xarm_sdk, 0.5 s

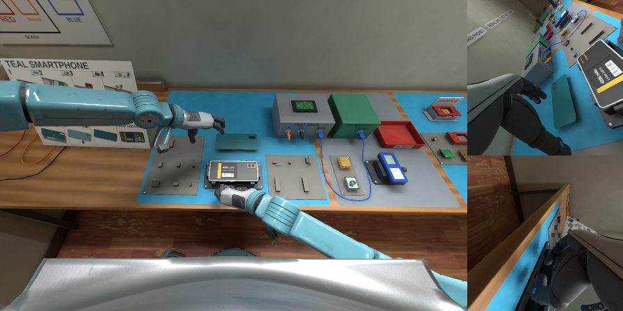R 366 5 18, 69 4 -72, 0 100 6, 10, tips 17 29 107, 18 65 108, 6 44 74. L 520 89 103, 23 -8 -97, -32 94 -15, 88, tips 15 5 125, 21 -98 126, 4 -98 125. Base. Head 0 58. Camera 138 0 586, 53 0 -85, 0 -100 0
right.set_servo_cartesian([365.9, 5.4, 18.1, 175.0, 43.8, 176.5])
right.set_gripper_position(91)
right.move_thumb(17.2, 29.1, 106.8)
right.move_index(17.8, 65.3, 107.7)
right.move_middle(6.2, 43.5, 74.1)
left.set_servo_cartesian([520.0, 89.1, 102.6, -171.2, 11.0, -159.7])
left.set_gripper_position(779)
left.move_thumb(15.2, 4.7, 124.7)
left.move_index(21.3, -98.1, 125.7)
left.move_middle(4.2, -98.3, 125.2)
base.move(0.0, 0.0, 0.0)
head.move(0.1, 58.0)

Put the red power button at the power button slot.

right.set_servo_cartesian([366.4, 6.4, 16.5, 175.0, 43.7, 176.5])
right.set_gripper_position(92)
right.move_thumb(17.3, 29.2, 106.8)
right.move_index(17.8, 64.6, 108.2)
right.move_middle(6.2, 43.6, 74.1)
left.set_servo_cartesian([520.3, 89.6, 102.1, -171.3, 11.1, -159.8])
left.set_gripper_position(774)
left.move_thumb(15.3, 4.6, 124.7)
left.move_index(21.3, -98.4, 125.7)
left.move_middle(4.2, -98.1, 125.4)
base.move(0.1, 0.1, 0.0)
head.move(0.1, 57.9)
